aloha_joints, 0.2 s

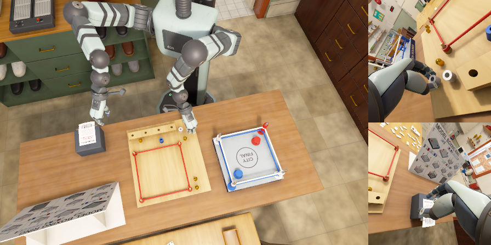R joints 129 34 60 103 61 5 -22, 562 -170 193, 0 0 -100, 100 -1 0, 18, tips 12 18 104, 13 61 105, 5 36 62, -8 34 55. L joints 130 -11 33 126 55 3 79, 413 160 29, 0 -1 -100, -62 -79 0, 14, tips 12 -26 104, 20 -53 106, 5 -52 105, -8 -34 53. Torso joints 756. Base. Camera 837 313 1137, -37 -15 -92, -36 93 -1
[2.261, -0.190, 0.572, 2.201, 0.954, 0.045, 1.379, 0.17, 0.012, -0.026, 0.104, 0.020, -0.053, 0.106, 0.005, -0.052, 0.105, -0.008, -0.034, 0.053, 2.256, 0.585, 1.045, 1.789, 1.071, 0.080, -0.387, 0.23, 0.012, 0.018, 0.104, 0.013, 0.061, 0.105, 0.005, 0.036, 0.062, -0.008, 0.034, 0.055, 0.756, 0.000, 0.000, 0.000]

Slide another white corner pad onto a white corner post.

[2.280, -0.183, 0.579, 2.210, 0.954, 0.034, 1.374, 0.00, 0.013, -0.036, 0.101, 0.019, -0.045, 0.104, 0.005, -0.049, 0.104, -0.008, -0.034, 0.052, 2.256, 0.585, 1.046, 1.790, 1.071, 0.081, -0.386, 0.23, 0.013, 0.017, 0.104, 0.013, 0.061, 0.105, 0.005, 0.036, 0.062, -0.008, 0.034, 0.054, 0.756, 0.000, 0.000, 0.000]
